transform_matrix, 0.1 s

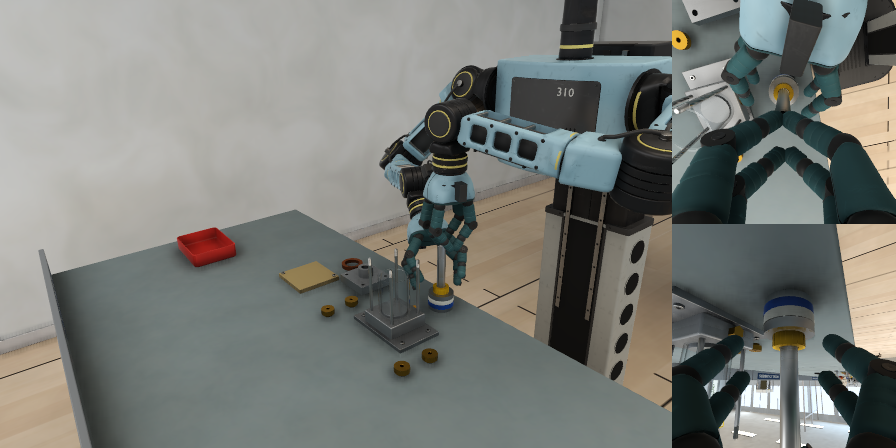R 409 -8 64, 36 67 -65, -88 47 0, 66, tips 19 -42 131, 19 41 132, -19 40 131, -19 -40 131. L 411 15 148, 0 -2 -100, -96 27 0, 0, tips 18 5 131, 19 -8 132, -19 -5 131, -19 7 131. Base. Camera 1025 622 530, -49 -79 -37, -83 55 -6
right matrix: -0.301 -0.883 0.361 0.409 -0.571 0.470 0.673 -0.008 -0.764 -0.004 -0.646 0.064; gripper: 0.066; thumb: 0.019 -0.042 0.131; index: 0.019 0.041 0.132; middle: -0.019 0.040 0.131; ring: -0.019 -0.040 0.131
left matrix: -0.269 -0.963 -0.001 0.411 -0.963 0.269 -0.017 0.015 0.017 -0.004 -1.000 0.148; gripper: 0.000; thumb: 0.018 0.005 0.131; index: 0.019 -0.008 0.132; middle: -0.019 -0.005 0.131; ring: -0.019 0.007 0.131
base: 0.000 0.000 0.000

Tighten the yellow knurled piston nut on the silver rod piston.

right matrix: -0.198 -0.951 0.237 0.405 -0.614 0.309 0.726 -0.032 -0.764 -0.002 -0.646 0.072; gripper: 0.070; thumb: 0.019 -0.043 0.131; index: 0.019 0.043 0.131; middle: -0.019 0.043 0.131; ring: -0.019 -0.042 0.131
left matrix: -0.267 -0.964 0.000 0.411 -0.964 0.267 -0.003 0.015 0.002 0.000 -1.000 0.154; gripper: 0.008; thumb: 0.018 0.016 0.131; index: 0.019 -0.016 0.132; middle: -0.019 -0.016 0.131; ring: -0.019 0.016 0.131
